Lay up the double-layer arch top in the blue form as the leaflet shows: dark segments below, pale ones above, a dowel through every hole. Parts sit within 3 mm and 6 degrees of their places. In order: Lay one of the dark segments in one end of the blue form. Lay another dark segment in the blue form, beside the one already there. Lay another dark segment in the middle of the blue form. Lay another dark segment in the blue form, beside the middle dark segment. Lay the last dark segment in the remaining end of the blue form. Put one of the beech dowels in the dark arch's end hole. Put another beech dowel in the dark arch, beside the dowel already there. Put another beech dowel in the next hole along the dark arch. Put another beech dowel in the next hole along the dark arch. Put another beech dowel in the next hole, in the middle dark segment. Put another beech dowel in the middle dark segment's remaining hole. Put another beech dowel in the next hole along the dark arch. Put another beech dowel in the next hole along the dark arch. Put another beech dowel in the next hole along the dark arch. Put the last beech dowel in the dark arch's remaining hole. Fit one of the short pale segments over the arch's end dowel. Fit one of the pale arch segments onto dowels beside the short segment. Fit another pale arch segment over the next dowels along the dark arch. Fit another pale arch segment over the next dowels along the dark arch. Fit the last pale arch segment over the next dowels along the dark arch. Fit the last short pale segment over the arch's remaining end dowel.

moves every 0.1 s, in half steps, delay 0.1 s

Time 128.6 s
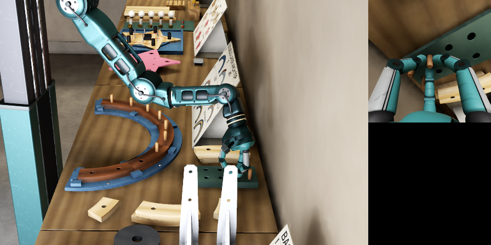C527 R545727607500600500451500587011t500486652i512507653m488507653e474673644

Rt500505500i495497500m505497500
Rt500501500i499499500m501499500
Rt500503498i495497497m505497497
Rt500505497i492496495m508496495
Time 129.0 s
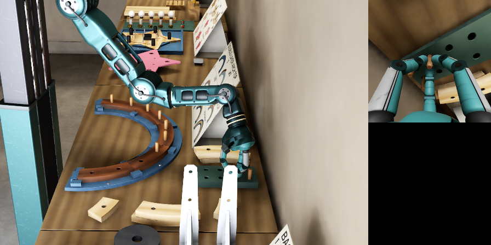C527 R545727607500600499451500587009t500487653i511506653m489506653e474673644

R500498500
R500480500m506496496
R496456502
R478438506500504500500i494496496
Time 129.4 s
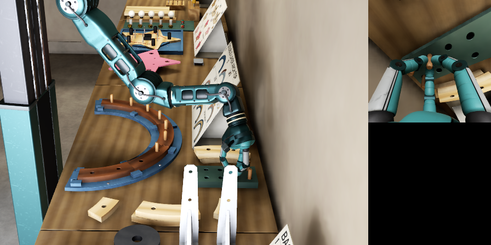C527 R545721607500600499451501587008t500488652i510506652m489506652e474673644

R455436513500506500500
R421456522500510500500
R396478529501510501500
R379494532501512501500
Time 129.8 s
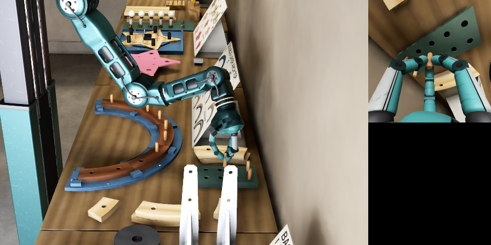C527 R531713611501600499456501590008t500488652i510506652m489506652e464680647

R377498532501512501500
R377502532500512503500
R378504534500512503500
R378502534501512501500
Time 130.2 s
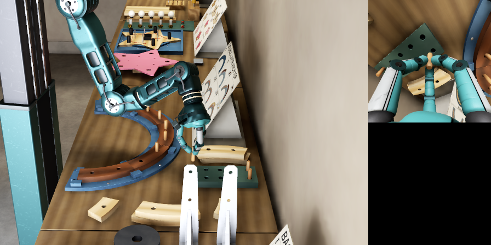C527 R503713619501600499465501594008t500488652i510506652m489506652e445689654

R378502534501510501500
R382502532500510503500
R388502529500510503500
R402504526501510501500
